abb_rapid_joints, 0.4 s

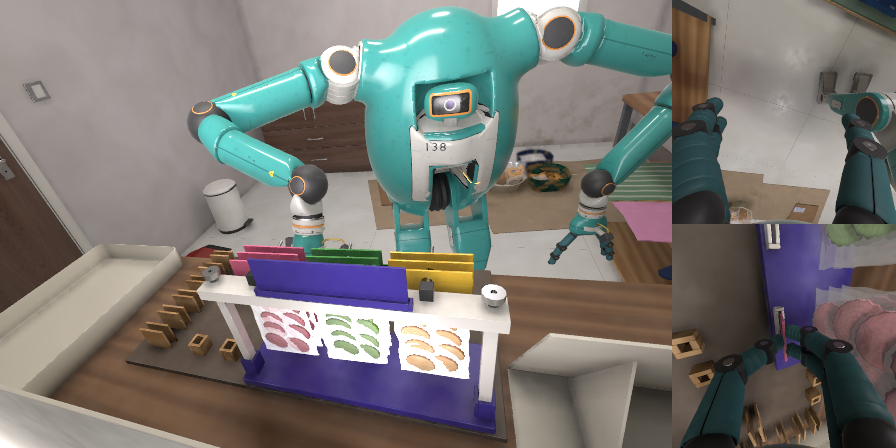R joints 52 81 -62 122 51 -70 80, 435 -358 835, 36 -16 -92, 88 -27 39, 0, tips 0 -8 145, 12 8 147, -12 8 146. L joints 26 75 -92 116 -161 42 -7, 117 364 589, 0 0 -100, -1 -100 0, 126, tips 0 75 145, 12 -74 147, -12 -74 147. Torso joints 474. Base. Camera 909 -218 1298, -85 -10 -52, -1 98 -18
T_ROB_R: MoveAbsJ [52.0,81.4,-61.8,122.1,50.5,-69.9,80.4], vmax, fine, tool0;
T_ROB_R: g_MoveTo 0.0;
T_ROB_R: Set_thumb [0.0,-7.6,145.4];
T_ROB_R: Set_index [11.5,7.7,147.0];
T_ROB_R: Set_middle [-11.5,8.2,146.3];
T_ROB_L: MoveAbsJ [25.7,75.0,-91.7,115.7,-161.1,41.8,-6.7], vmax, fine, tool0;
T_ROB_L: g_MoveTo 126.1;
T_ROB_L: Set_thumb [0.0,75.1,145.4];
T_ROB_L: Set_index [11.5,-74.1,146.5];
T_ROB_L: Set_middle [-11.5,-74.1,146.5];
Set_torso [474.3];
Set_base [0.0,0.0,0.0];

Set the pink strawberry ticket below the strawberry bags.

T_ROB_R: MoveAbsJ [51.6,81.1,-61.7,122.0,50.3,-69.6,81.2], vmax, fine, tool0;
T_ROB_R: Set_thumb [0.0,1.0,141.7];
T_ROB_R: Set_index [11.5,0.1,143.8];
T_ROB_R: Set_middle [-11.5,2.3,143.7];
